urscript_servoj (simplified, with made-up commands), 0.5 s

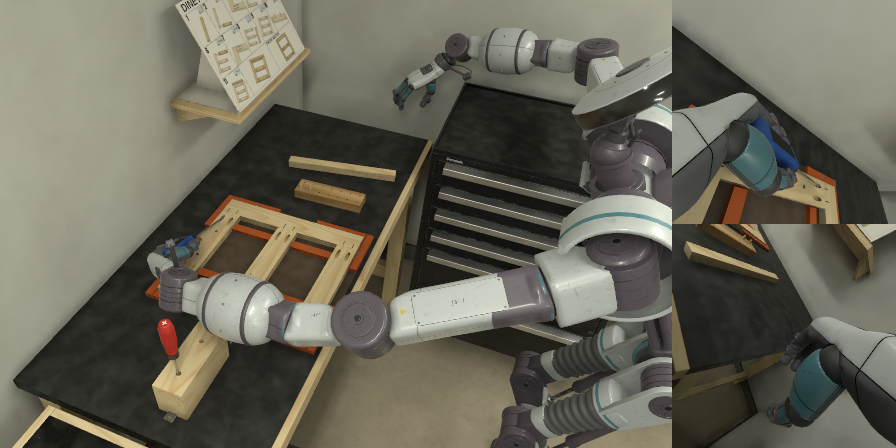R joints 103 82 -88 72 127 -45 -72, 709 -734 84, 22 -13 -97, 76 64 9, 65, tips 21 15 153, 30 100 155, 6 100 155. L joints 92 25 -58 32 122 -48 25, 1046 201 74, 6 -97 -26, -90 -16 40, 35, tips 19 -30 153, 29 -86 155, 7 -85 153. Torso joints 443. Base. Camera 284 1099 1154, 27 -70 -66, -92 -38 3
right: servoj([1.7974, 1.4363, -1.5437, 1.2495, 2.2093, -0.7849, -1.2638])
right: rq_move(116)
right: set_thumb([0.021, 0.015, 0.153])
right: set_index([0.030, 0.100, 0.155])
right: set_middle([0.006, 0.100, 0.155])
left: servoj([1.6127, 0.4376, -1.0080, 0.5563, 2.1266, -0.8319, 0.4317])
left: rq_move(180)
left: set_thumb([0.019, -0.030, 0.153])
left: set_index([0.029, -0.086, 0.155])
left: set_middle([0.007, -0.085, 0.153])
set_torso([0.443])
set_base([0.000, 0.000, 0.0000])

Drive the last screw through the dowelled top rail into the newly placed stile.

right: servoj([1.7940, 1.4323, -1.5433, 1.2378, 2.2199, -0.7880, -1.2749])
right: set_middle([0.006, 0.101, 0.155])
left: servoj([1.6039, 0.4291, -1.0177, 0.5860, 2.1164, -0.8068, 0.4483])
left: rq_move(212)
left: set_thumb([0.023, -0.068, 0.140])
left: set_index([0.029, -0.063, 0.148])
left: set_middle([0.007, -0.069, 0.147])
set_base([0.000, 0.000, 0.0001])
